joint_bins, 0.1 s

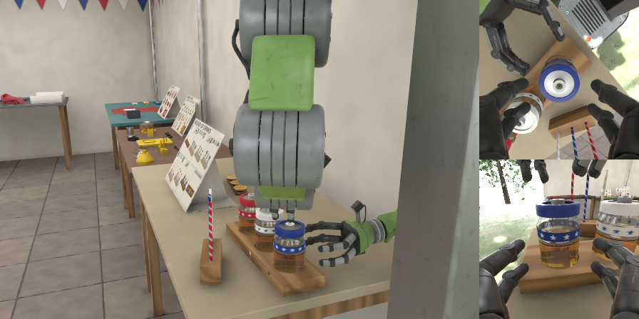R joints 17 -2 -2 73 -143 124 116, 370 -36 75, 8 99 -11, 100 -8 0, 88, tips 18 -52 147, 18 52 147, -18 52 147, -18 -52 146. L joints -28 -32 78 66 119 150 101, 376 30 182, 0 0 -100, -70 72 0, 80, tips 19 48 146, 18 -47 147, -18 -48 146, -18 48 146. Torso joints 793. Base. Camera -456 444 543, 91 -32 -25, -33 -94 -1

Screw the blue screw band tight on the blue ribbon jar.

128 129 128 127 128 128 127 179 128 128 128 128 128 128 128 128 128 128 128 128 127 129 126 128 128 126 163 162 128 128 128 128 128 128 128 128 128 128 128 128 129 128 128 128
